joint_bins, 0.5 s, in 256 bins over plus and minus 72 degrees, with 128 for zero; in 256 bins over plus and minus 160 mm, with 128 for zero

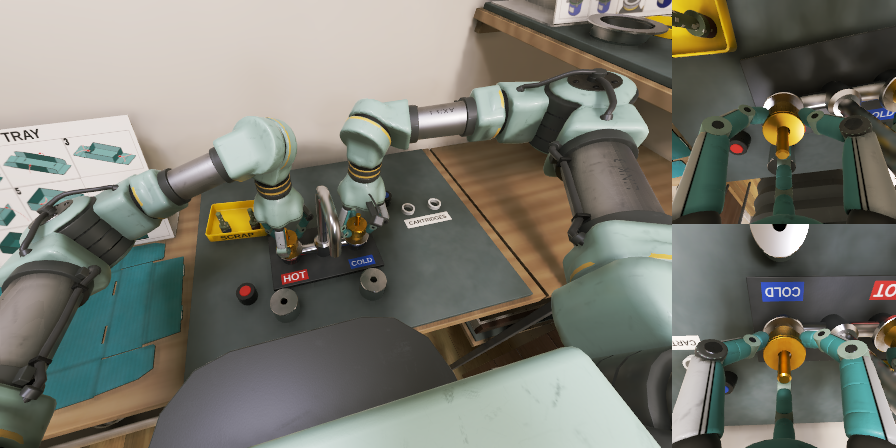R joints 96 38 -103 112 -117 94 165, 455 -161 977, -2 3 -100, 51 86 1, 39, tips 0 -27 145, 24 14 146, -24 14 145. L joints 75 12 -74 100 125 -133 -118, 455 -1 978, 0 0 -100, 32 -95 0, 38, tips 0 26 146, 23 -14 146, -24 -14 146. Torso joints 416. Base. Head -14 51. Camera 102 -21 1446, 61 -16 -78, -25 -97 0

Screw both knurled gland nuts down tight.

128 128 128 128 128 128 128 86 128 108 134 152 142 139 106 143 139 128 128 128 128 128 128 128 87 128 149 135 152 113 140 103 115 139 128 128 128 128 128 128
